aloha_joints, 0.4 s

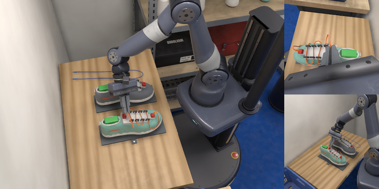R joints 29 30 102 47 67 -151, 449 -41 169, 22 65 -73, 96 -1 29, 4. Torso joints 540. Base. Camera 706 562 1239, -27 -49 -83, -88 48 0
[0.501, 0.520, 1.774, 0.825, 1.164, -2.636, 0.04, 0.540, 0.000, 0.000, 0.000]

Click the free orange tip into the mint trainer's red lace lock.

[0.502, 0.548, 1.771, 0.836, 1.151, -2.659, 0.00, 0.540, 0.000, 0.000, 0.000]
